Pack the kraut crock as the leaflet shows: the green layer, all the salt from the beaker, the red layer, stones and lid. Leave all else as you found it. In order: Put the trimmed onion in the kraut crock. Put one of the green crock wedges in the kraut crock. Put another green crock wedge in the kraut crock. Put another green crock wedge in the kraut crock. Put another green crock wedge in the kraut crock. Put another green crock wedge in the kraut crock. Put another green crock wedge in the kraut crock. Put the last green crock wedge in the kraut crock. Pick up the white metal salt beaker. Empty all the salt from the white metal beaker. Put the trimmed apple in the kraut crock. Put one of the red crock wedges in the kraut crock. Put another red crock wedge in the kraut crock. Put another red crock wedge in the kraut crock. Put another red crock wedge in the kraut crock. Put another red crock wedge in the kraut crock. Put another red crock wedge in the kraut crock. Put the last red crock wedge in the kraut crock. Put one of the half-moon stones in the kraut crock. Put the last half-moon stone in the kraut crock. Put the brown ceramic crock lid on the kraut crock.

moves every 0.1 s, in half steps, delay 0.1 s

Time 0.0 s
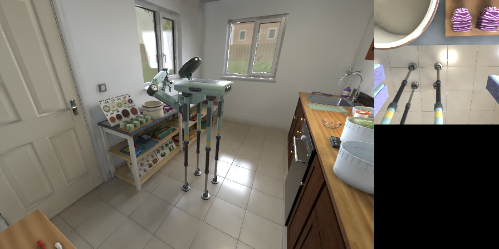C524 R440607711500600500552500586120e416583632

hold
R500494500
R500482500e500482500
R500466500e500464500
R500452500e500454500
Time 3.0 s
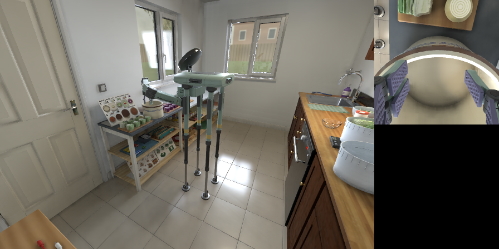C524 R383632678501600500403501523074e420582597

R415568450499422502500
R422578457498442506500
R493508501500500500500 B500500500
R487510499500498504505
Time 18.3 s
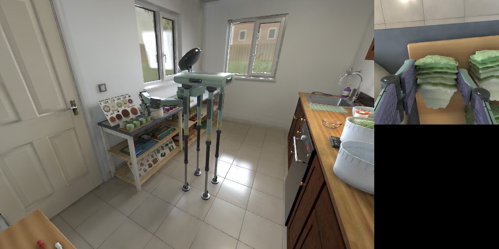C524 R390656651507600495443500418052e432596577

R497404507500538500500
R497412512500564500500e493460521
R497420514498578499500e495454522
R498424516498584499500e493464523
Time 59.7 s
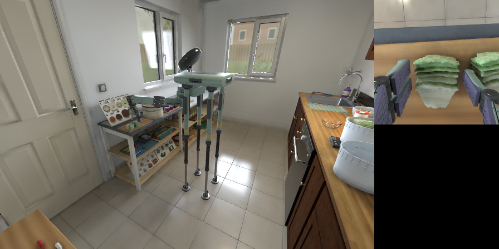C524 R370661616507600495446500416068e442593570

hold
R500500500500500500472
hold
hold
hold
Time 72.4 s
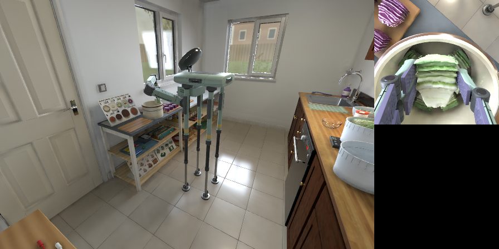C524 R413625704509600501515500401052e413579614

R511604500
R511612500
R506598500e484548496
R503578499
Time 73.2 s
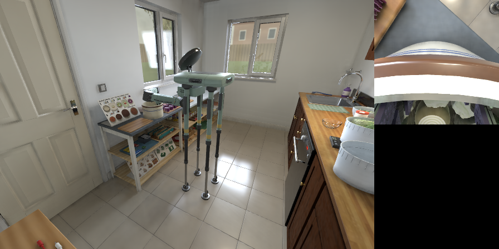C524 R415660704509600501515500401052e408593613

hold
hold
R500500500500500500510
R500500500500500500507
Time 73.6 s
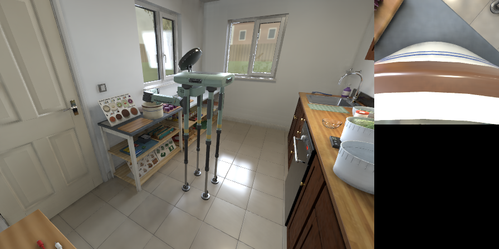C524 R416661704509600501515500401052e408593613

hold
hold
R500488500
R500466500
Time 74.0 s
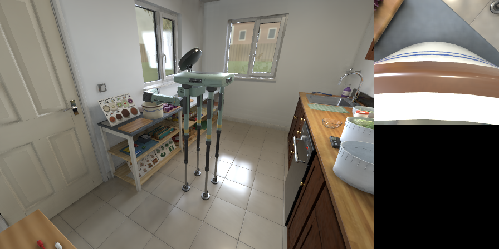C524 R416660704509600501515500401059e408593613

R496436498
R492410499
R489386500
R488380502e513456510
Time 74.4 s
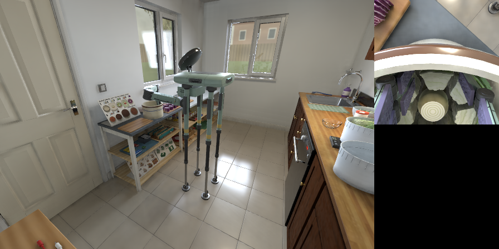C524 R414645704509600502515500401059e411585612

R489396506500516500500
R492430514499546502500
R495468517499568502500
R496484516499580502500
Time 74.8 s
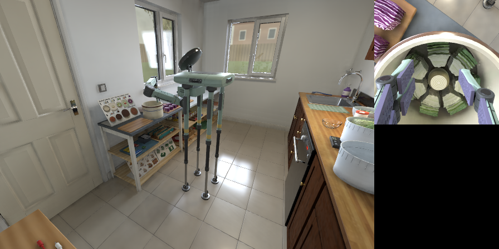C524 R412626706508600500493501400059e410582618

R497490512498586504500
R497492512500590504500
R497494514501588503500e495498522
R497494514502588501500e496498520
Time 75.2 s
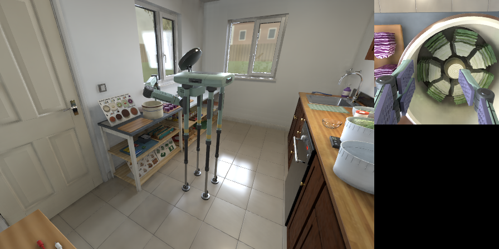C524 R412623709505600496435500424059e407585624

R497494514502590501500e494504519
R497494514502588501500e498496514
R497494514502586501500e499496513
R498494514504588502500e501492507
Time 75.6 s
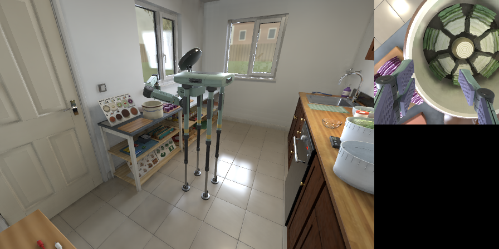C524 R411622711501600495402500479059e407584627

R498496514504588502500e499498508
R497496514503590499500e495508511
R498494514503588499500e499500508
R496494516503586499500e498502510
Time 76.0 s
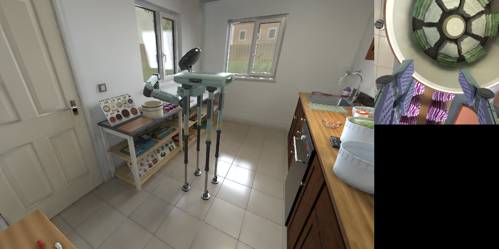C524 R410621715499600497410500544059e406584629

R498494514503586499500e501494509
R498496514501586498500e501494509
R497496512501574498500
R499496508501554498500
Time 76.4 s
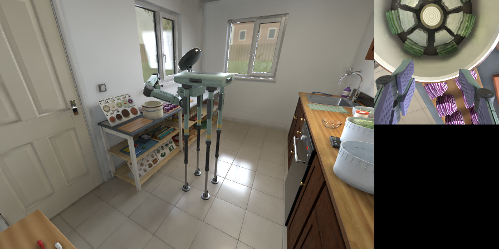C524 R410620718499600499454500589059e406584632

R498498506501532498500
hold
hold
hold
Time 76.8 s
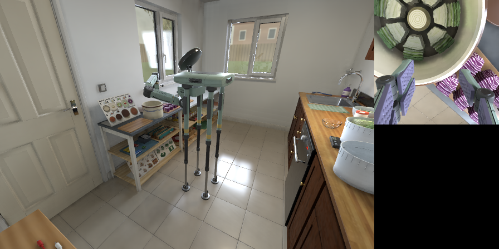C524 R410619719500600500472500596059e405586633

R498488506498514510540
R495474513495530522540
R491456522496548537540
R486444529498560547540
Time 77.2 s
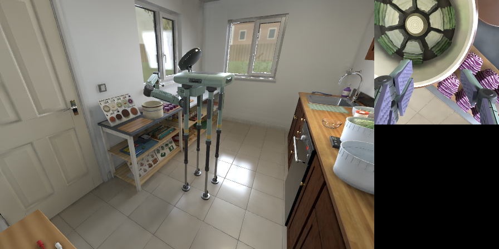C524 R409616721489599499487500599070e407581636

R484436533505566552538
R484434534511568552500
R484436534517568548500
R486438533520564545500
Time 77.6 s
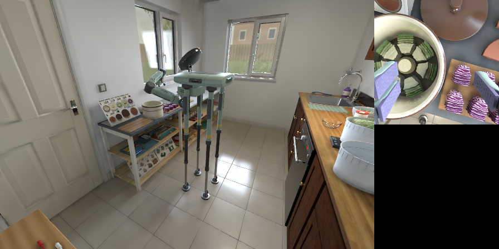C524 R406602728456588517536500593104e409577633

R489450526520550534500
R493468517515534521500
R496484509508518512500
R498496504505506504500
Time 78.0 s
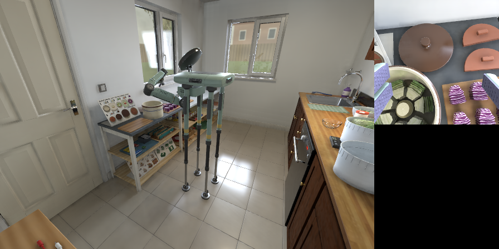C524 R404593733448574544565501576112e408581626

hold
hold
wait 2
B500500501
B500500505
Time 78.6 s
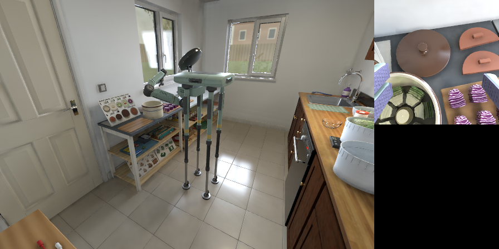C524 R403592733448573545566500575112e408582626

B500500510
B500500515
B500500520
B500500525
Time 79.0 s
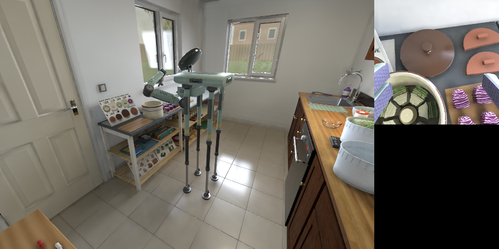C524 R399593728447573543563500578112e408582620

B500501531
B500501536
B499500540
B499500545
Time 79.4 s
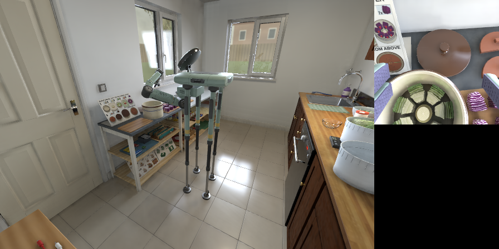C524 R389593714443573538555500583112e408582607

B500500549
B500501553
R500500500 B500501557
B500500560
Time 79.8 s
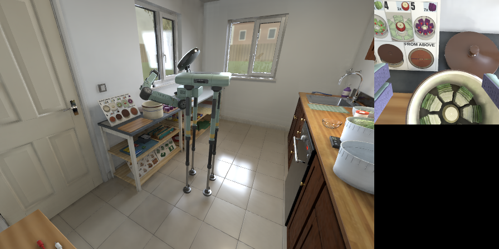C524 R376593690438573529542500591112e410582586

B499500565
B499501568
B500501571
B500501572
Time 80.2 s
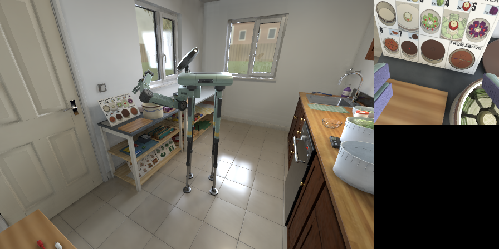C524 R364592656433573516523500597112e419582560

B499500575
B499500579
B499501581
B500501581
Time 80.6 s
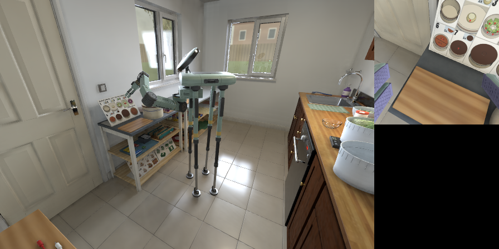C524 R359592615431573500500500600112e435582533

B500501582
B500501585
B499501584
B499500585
